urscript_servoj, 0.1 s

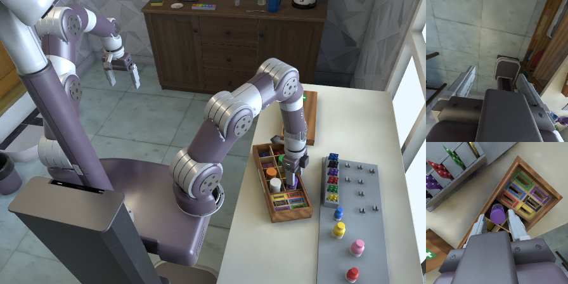R joints 35 45 25 92 -23 18 99, 364 -437 96, -6 -10 -99, -92 39 1, 50. L joints 7 34 -6 97 0 55 -7, 493 244 338, 0 0 -100, 0 -100 0, 94. Torso joints 810. Base. Camera -395 -399 1045, 66 23 -72, 26 -96 -7
servoj([0.6195, 0.7823, 0.4440, 1.6121, -0.3968, 0.3107, 1.7270]) # right
rq_move(120) # right
servoj([0.1288, 0.5863, -0.0988, 1.6958, 0.0000, 0.9585, -0.1290]) # left
rq_move(0) # left
set_torso([0.810])
set_base([0.000, 0.000, 0.0000])

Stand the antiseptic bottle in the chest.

servoj([0.6917, 0.7203, 0.4039, 1.6784, -0.3133, 0.3347, 1.5492]) # right
servoj([0.1282, 0.5853, -0.0988, 1.6968, -0.0002, 0.9582, -0.1282]) # left
set_base([0.000, 0.000, -0.0001])
